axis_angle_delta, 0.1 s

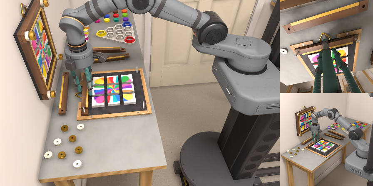R 677 -80 36, 0 0 -100, 50 -87 0, 44. Camera 544 667 700, -9 -72 -69, -99 12 0

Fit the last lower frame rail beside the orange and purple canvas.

position: -0.1 -0.4 2.1; rotation: 0.00 0.00 -1.00 1.3
